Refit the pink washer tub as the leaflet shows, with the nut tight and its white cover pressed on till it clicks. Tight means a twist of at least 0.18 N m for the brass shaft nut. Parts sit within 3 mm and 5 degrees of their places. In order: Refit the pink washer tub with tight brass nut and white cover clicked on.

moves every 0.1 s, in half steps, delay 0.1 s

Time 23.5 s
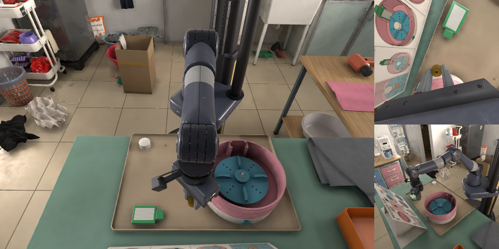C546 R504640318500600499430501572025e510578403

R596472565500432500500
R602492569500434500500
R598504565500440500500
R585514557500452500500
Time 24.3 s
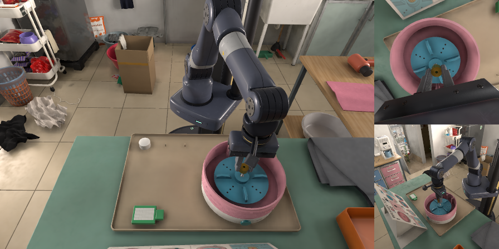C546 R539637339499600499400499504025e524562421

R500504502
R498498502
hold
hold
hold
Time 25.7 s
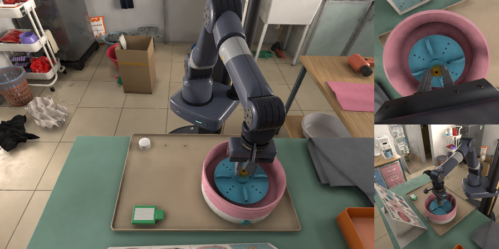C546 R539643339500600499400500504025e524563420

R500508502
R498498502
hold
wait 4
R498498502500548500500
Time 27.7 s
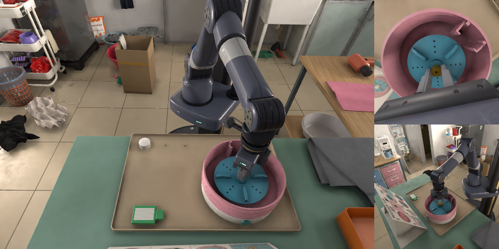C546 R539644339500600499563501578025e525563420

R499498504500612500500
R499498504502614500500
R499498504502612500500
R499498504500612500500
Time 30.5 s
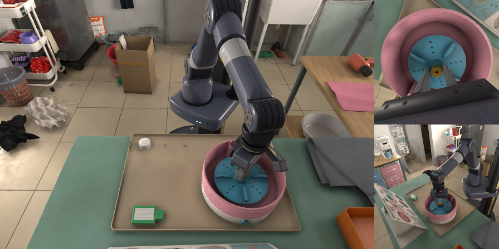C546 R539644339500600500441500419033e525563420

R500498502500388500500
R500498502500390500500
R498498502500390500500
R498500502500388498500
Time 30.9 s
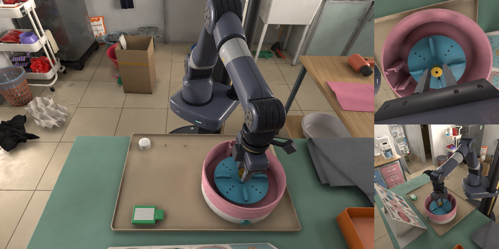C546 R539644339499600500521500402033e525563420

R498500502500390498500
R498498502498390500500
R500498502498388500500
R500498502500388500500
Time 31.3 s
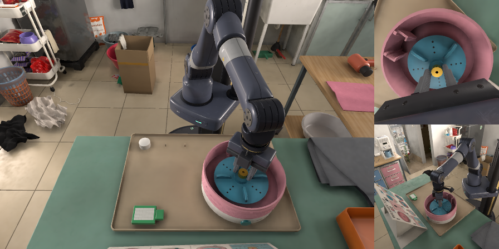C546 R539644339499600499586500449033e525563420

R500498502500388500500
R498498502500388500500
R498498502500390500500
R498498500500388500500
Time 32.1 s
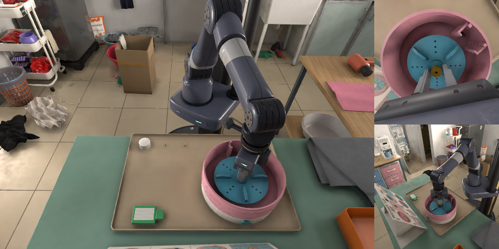C546 R539644339499600500542501591033e525563420

R500500502500390498500
R498500502498390500500
R498498502498390500500
R500498502500388500500
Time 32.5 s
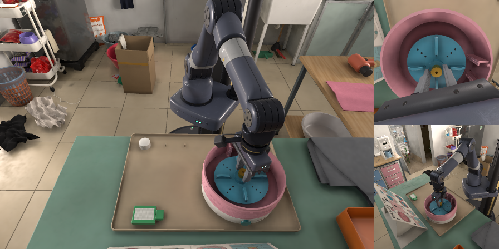C546 R539644339500600499462500593033e525563420

R500498502500386500500
R500498502500386500500
R498498502500388500500
R498500502500416498500
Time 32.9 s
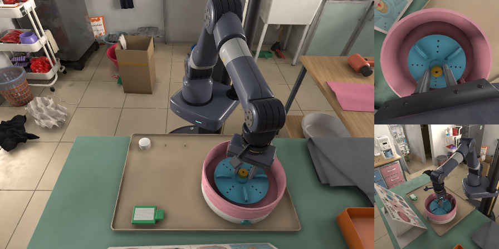C546 R539644339499600500406499533033e525563420

R498498502500460498500
R498498502
hold
R500498502498500500483
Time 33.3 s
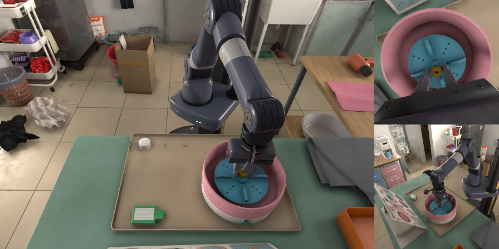C546 R539644339500600500400500505033e525563420

hold
R498498502
hold
hold
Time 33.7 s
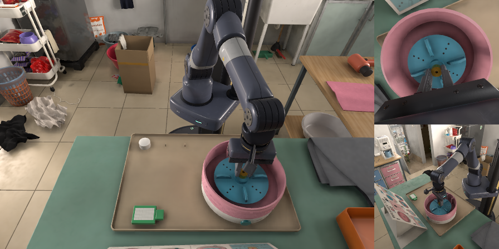C546 R539644339500600499400500505024e525563420

hold
R498498502500526500490
R498498502500570500500
R498498502500600500500
R498498502500608500500
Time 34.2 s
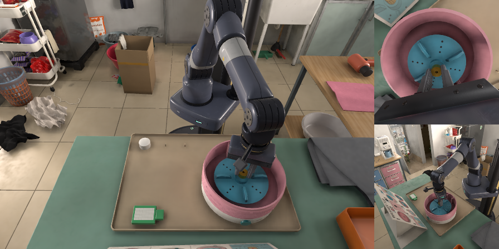C546 R539644339500600499407500538023e525563420

R498498502502612500500
R498498502502612500500
R498498502500612500500
R498500502500610500500
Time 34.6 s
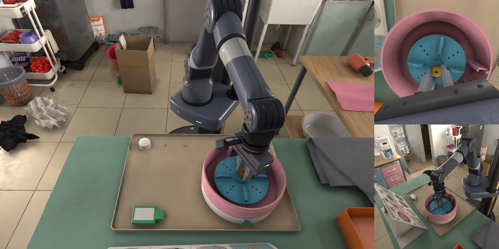C546 R539644339500600499465501594023e525563420

R498500502502612500500
R498500502502610500500
R498500502500614500500
R498500502502614500500
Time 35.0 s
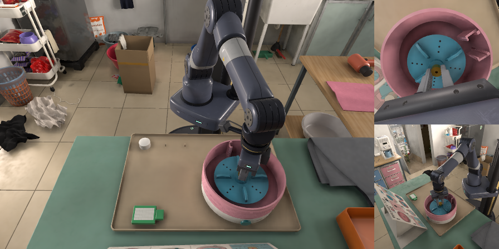C546 R539644339500600499545501589023e525563420

R499500504502612500500
R499500504500610500500
R499500504500610500500
R499500504502610500500
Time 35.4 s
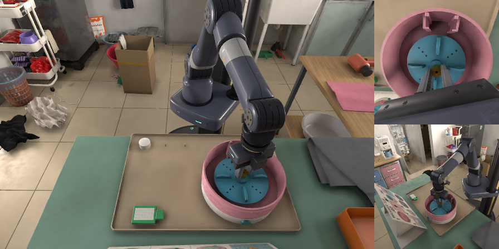C546 R539644339499600499596501527023e525563420

R499500504502614500500
R499500504500612500500
R499500504500610500500
R499500504500610500500
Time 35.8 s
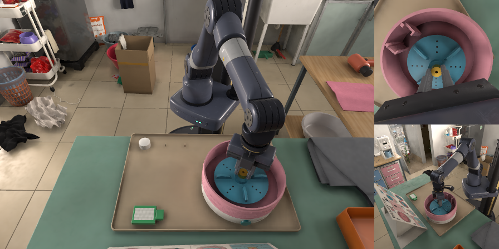C546 R539644339499600499584500446023e525563420

R501500504500610500500
R501500504502614500500
R501500504500612500500
R501500504500612500500
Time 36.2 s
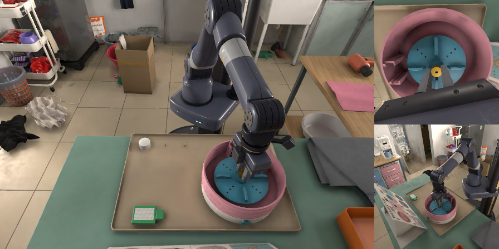C546 R539644339499600499516499401023e525563420

R500500502500610500500
R500500502500610500500
R500500502500612500500
R500500502500612500500
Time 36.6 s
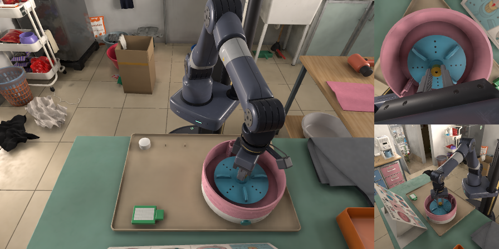C546 R539644339499600499439499421023e525563420

R500500502500588500500
R500500502500542500500
hold
hold
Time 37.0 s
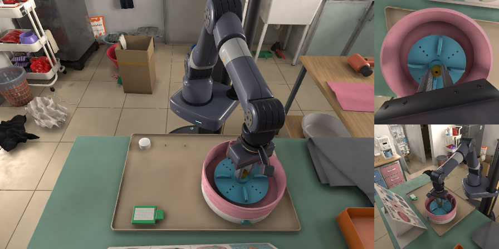C546 R539644339499600499408499460023e525563420

R500500502500500500510
hold
hold
hold
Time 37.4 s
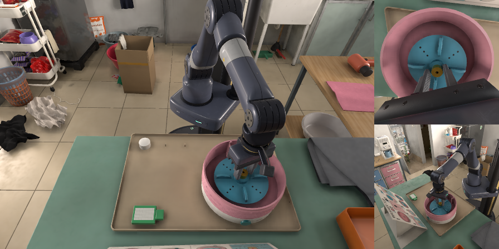C546 R539645339499600500408499461033e525563420

R498498502500492500500
R498498502500452500500
R498498502500412498500
R498498502500392498500
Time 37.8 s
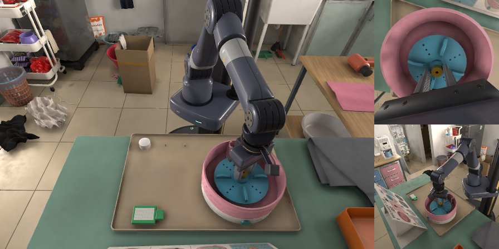C546 R539645339499600500420499440033e525563420

R498498502500388500500
R498498502498388500500
R500498500500390500500
R498498502500388500500
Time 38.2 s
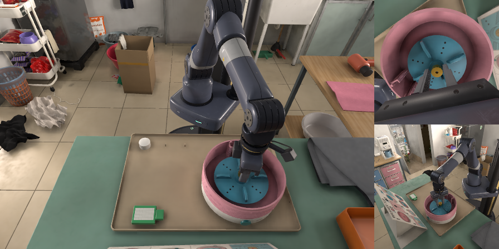C546 R539645339499600499491499400033e525563420

R498498502500388498500
R498498502500386498500
R500498500500388500500
R500500502500390500500
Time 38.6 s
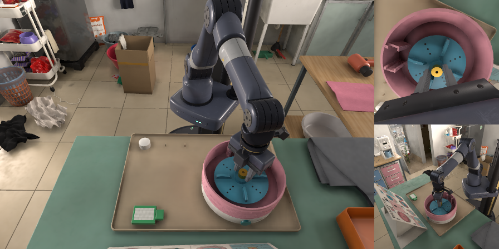C546 R539645339500600500568500426033e525563420

R498498502500388500500
R498498502500390500500
R498498502498388500500
R500500502500388500500
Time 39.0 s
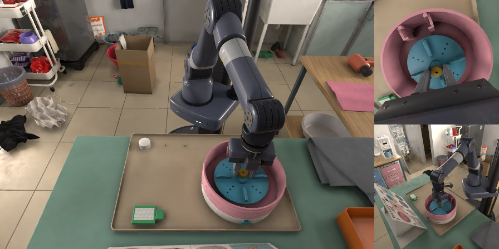C546 R539644339499600500600501500033e525564419

R500498502500386500500
R500498502500390498500
R498498502500388498500
R498498502500386500500
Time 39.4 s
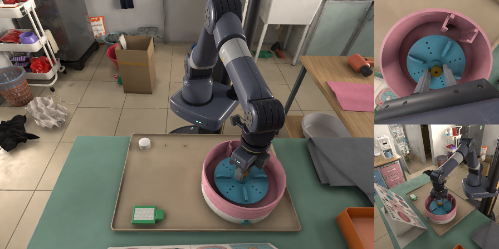C546 R539645339500600500566500575033e525563420

R498498502498388500500
R498498502498386500500
R498498502500388500500
R500498502500390500500
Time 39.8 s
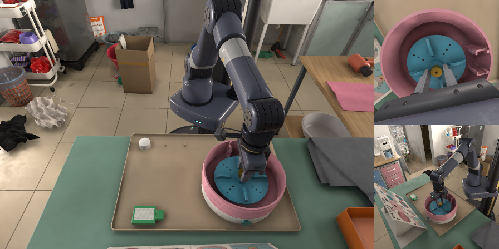C546 R539644339500600499489501599033e525563420

R500500502500388500500
R498500502500386500500
R498498502500396500500
R498498502500434498500
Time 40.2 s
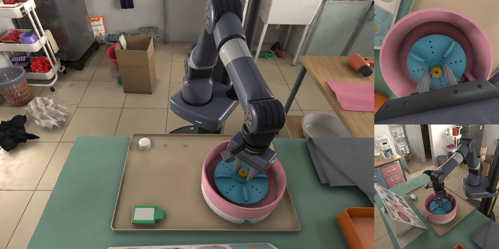C546 R539645339499600500419499558033e525564419

hold
R498498502498496500500
R500498502498500500483
hold
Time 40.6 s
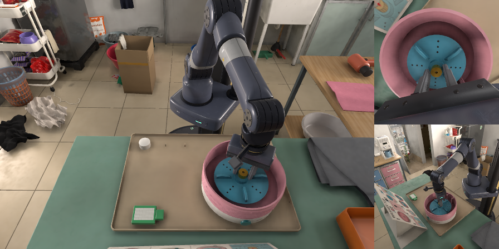C546 R539645339499600499409500542033e525563420

hold
hold
R498498502500508500500
R498498502500546500500
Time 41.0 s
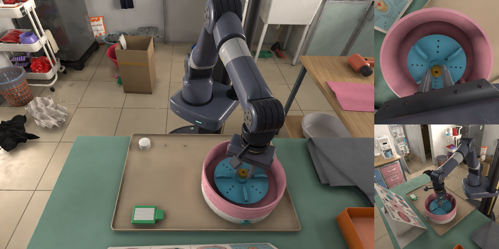C546 R539645339500600499410500543024e525563420

R498498502500588500490
R498498502500606500500
R498498502500612500500
R498498502502612500500
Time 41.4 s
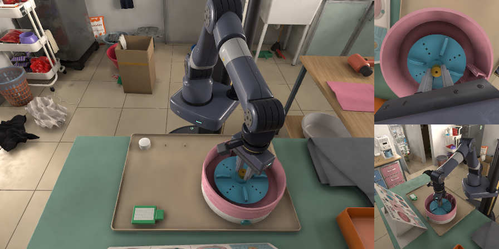C546 R539645339500600499453501588023e525563420

R498498502502610500500
R498498502500612500500
R498498502502614500500
R498498502502610500500
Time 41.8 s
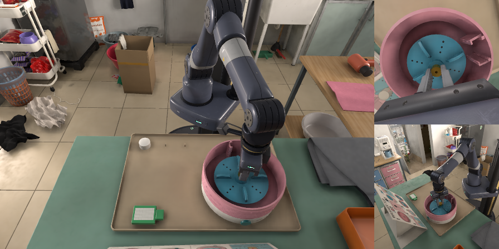C546 R539645339500600499533501594023e525563420

R499498504502614500500
R499498504502612500500
R499498504502612500500
R499498504502612500500
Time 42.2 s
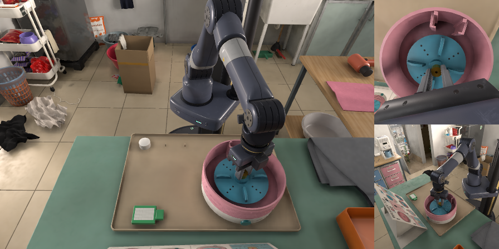C546 R539645339499600499592501539023e525563420

R499498504502614500500
R499498504502612500500
R499498504500610500500
R499500504500614500500
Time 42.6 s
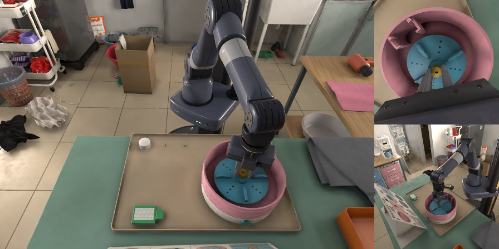C546 R539645339499600499590500457023e525563420

R501500504500614498500
R501500504500612498500
R501500504500614500500
R501500504500614500500
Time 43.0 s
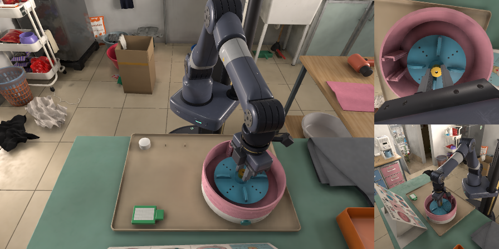C546 R539645339499600499528500404023e525563420

R500500502500612498500
R500500502500610500500
R500500502500610500500
R500500502500610500500
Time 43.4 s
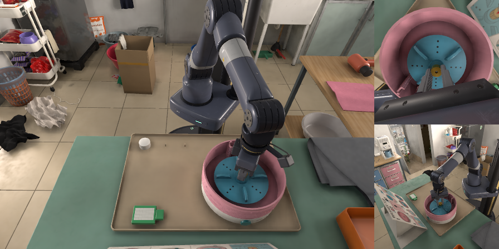C546 R539645339499600499448499415023e525563420

R500500502500604500500
R500500502500568500500
R500500502500524500500
hold
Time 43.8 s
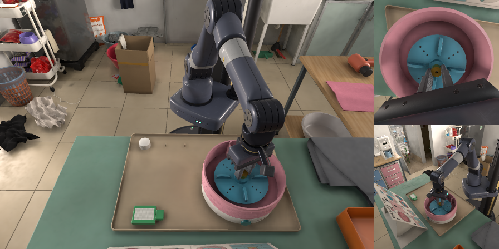C546 R539645339499600499409499460023e525563420

hold
R500500502500500500510
hold
hold
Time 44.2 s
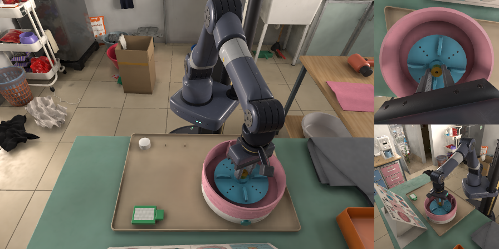C546 R539645339499600500408499460031e525563420

hold
R498496502500474500500
R498496502500430498500
R498498500500400498500
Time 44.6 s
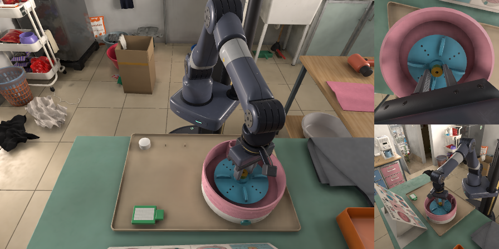C546 R539645339499600500415499448033e525564419

R498498500500388500500
R498498502498388500500
R499498504498388500500
R498498502500388500500
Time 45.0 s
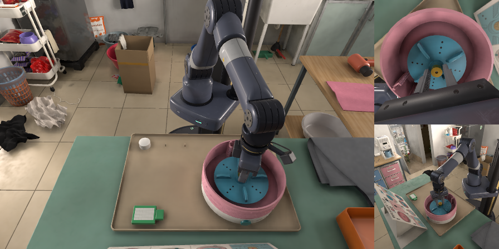C546 R539645339499600499481499402033e525563420

R500498502500388500500
R500500502500388500500
R500498502500388500500
R498498502500388500500
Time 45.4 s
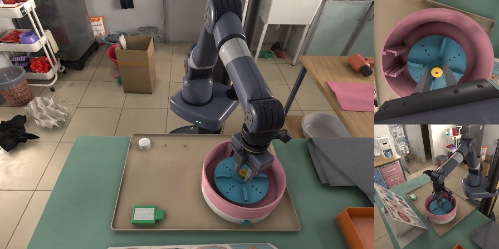C546 R539645339499600499560500420033e525563420

R498498502500388500500
R498498502500388500500
R500498502500388500500
R500498502500388500500
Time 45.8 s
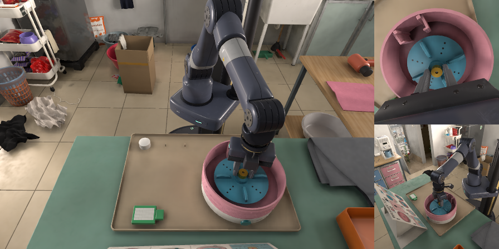C546 R539645339499600499600501492033e525563420

R498498502500390500500
R498498502500388500500
R498498502500388500500
R500498500500390500500
